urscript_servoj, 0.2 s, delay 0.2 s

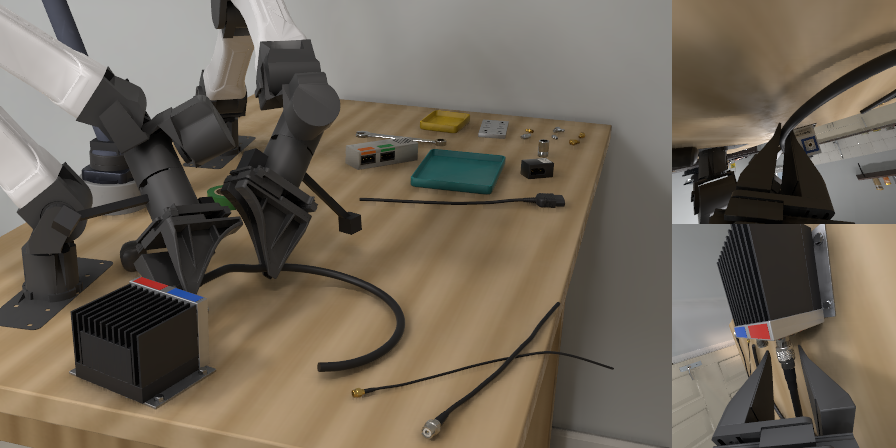R joints 20 -38 163 27 131 -53, 254 -375 52, 57 -49 -67, -64 24 -73, 36. L joints 59 47 68 29 58 -68, 316 -232 30, -20 -70 -69, 72 -58 38, 9. Camera 636 -1279 510, -21 91 -36, 97 23 1
servoj([0.3560, -0.6639, 2.8416, 0.4663, 2.2812, -0.9305]) # right
rq_move(132) # right
servoj([1.0276, 0.8269, 1.1798, 0.5133, 1.0103, -1.1892]) # left
rq_move(225) # left

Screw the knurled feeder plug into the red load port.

servoj([0.1603, -0.4140, 2.5583, 0.8132, 1.9948, -1.0508]) # right
rq_move(237) # left
